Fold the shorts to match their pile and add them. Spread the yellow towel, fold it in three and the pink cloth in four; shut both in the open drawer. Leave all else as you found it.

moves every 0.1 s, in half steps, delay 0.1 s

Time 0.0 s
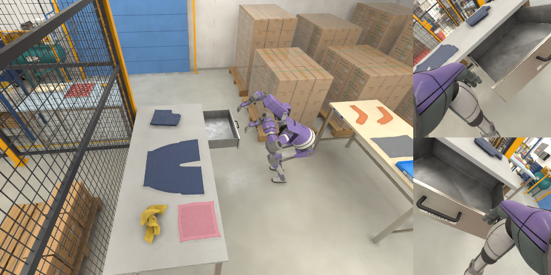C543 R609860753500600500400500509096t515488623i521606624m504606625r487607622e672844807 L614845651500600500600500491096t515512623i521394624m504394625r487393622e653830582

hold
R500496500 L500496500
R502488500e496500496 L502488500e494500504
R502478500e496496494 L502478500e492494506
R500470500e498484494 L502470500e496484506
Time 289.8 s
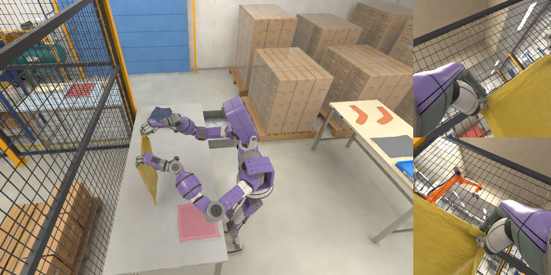C543 R404726502426557464449418475000t517546621i521560626m504560626r488553622e493773557 L411726445420557520556582487000t516454622i522445626m505449623r487451621e511746381

hold
hold
hold
hold
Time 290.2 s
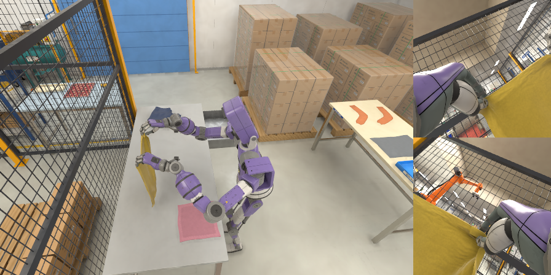C543 R404726502426557464449418475000t517546621i521560626m504560626r488553622e493772557 L411726445420557520556582487000t516454622i522445626m505449623r487451621e511746381

hold
hold
hold
hold
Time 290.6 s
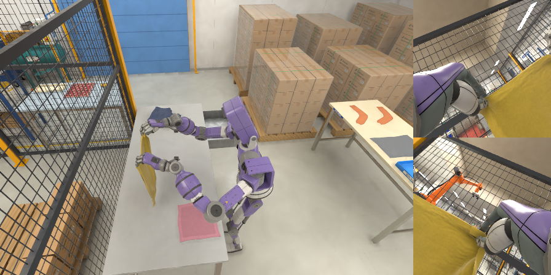C543 R404726502426557464449418475000t517546621i521560626m504560626r488553622e493772557 L411726445420557520556582487000t516454622i522445626m505449623r487451621e511746381

hold
hold
hold
hold
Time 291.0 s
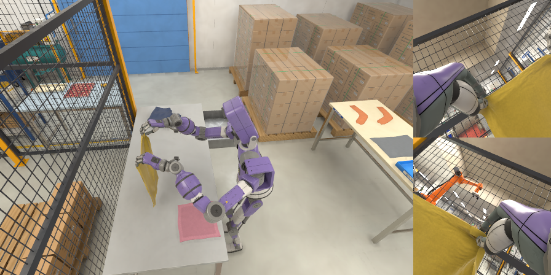C543 R404726502426557464449418475000t517546621i521560626m504560626r488553622e493772557 L411726445420557520556582487000t516454622i522445626m505449623r487451621e511746381

hold
hold
hold
hold
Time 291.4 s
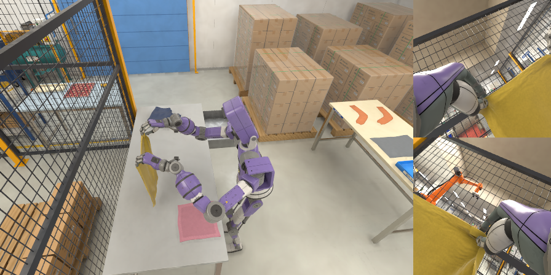C543 R404726502426557464449418475000t517546621i521560626m504560626r488553622e493772557 L411726445420557520556582487000t516454622i522445626m505449623r487451621e511746381

hold
hold
hold
hold
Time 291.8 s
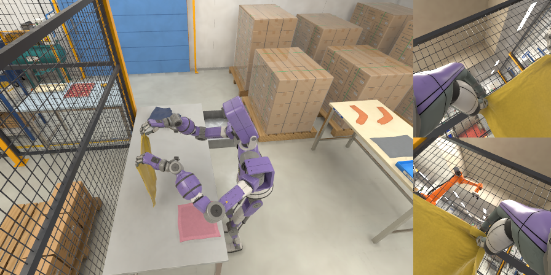C543 R404726502426557464449418475000t517546621i521560626m504560626r488553622e493772557 L411726445420557520556582487000t516454622i522445626m505449623r487451621e511746381

hold
hold
hold
hold
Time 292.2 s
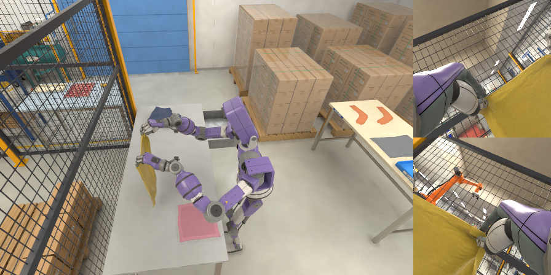C543 R404726502426557464449418475000t517546621i521560626m504560626r488553622e493772557 L411726445420557520556582487000t516454622i522445626m505449623r487451621e511746381

hold
hold
hold
hold
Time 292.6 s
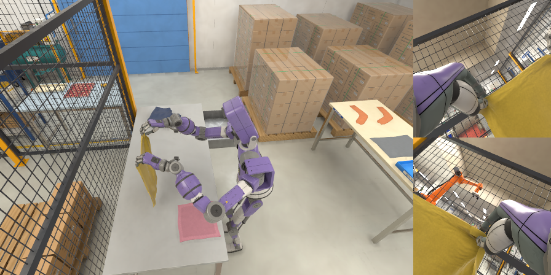C543 R404726502426557464449418475000t517546621i521560626m504560626r488553622e493772557 L411726445420557520556582487000t516454622i522445626m505449623r487451621e511746381

hold
hold
hold
hold
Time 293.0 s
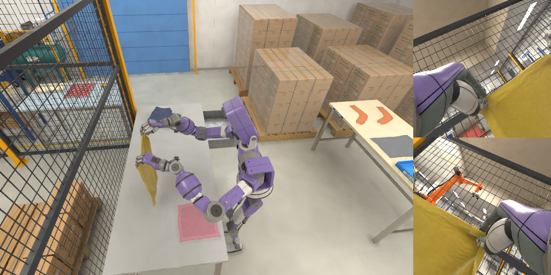C543 R404726502426557464449418475000t517546621i521560626m504560626r488553622e493772557 L411726445420557520556582487000t516454622i522445626m505449623r487451621e511746381

hold
R495500506 L495500506
R489500511 L489500511498502500500
R482500520 L482498518
R475500525 L477496526
R470502531500502498500 L470498531e475490529
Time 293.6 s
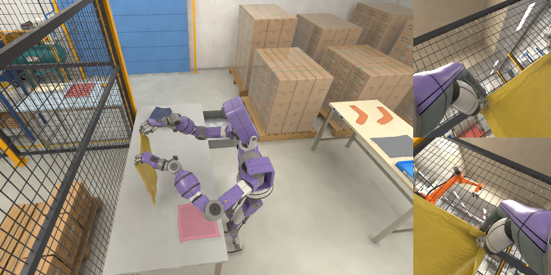C543 R402726505426557464449418475000t517546621i521560626m504560626r488553622e493771558 L408725447420557520556582486000t516454622i522445626m505449623r487451621e509745384

R468502535 L468500535
R468502537 L468498537
R470500537 L470498537
R472502537 L470500537
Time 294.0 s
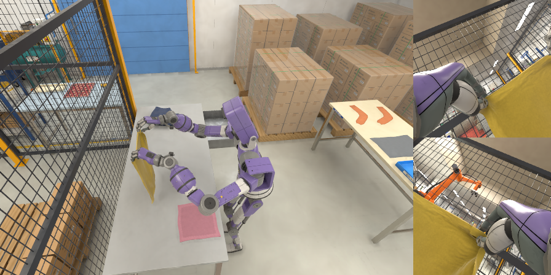C543 R395726512426558464448418475000t517546621i521560626m504560626r488553622e492768560 L402725455421557520556582486000t516454622i522445626m505449623r487451621e503744391

R472504537 L470500539
R470504539 L472500539
R470506539 L472502539
R474508537 L472502539
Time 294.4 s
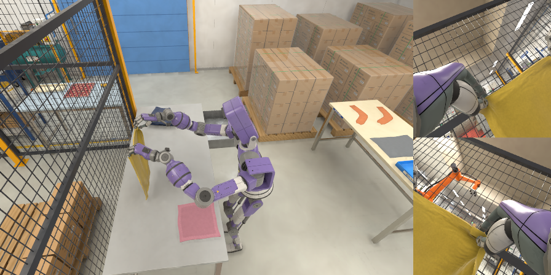C543 R389727520426557464448418475000t517546621i521560626m504560626r488553622e492765562 L395725463421558520556582486000t516454622i522445626m505449623r487451621e498743401

R474506537 L474504539
R473510541 L476506540
R478514540 L480510540e487494541
R490520537 L492518535e493502527
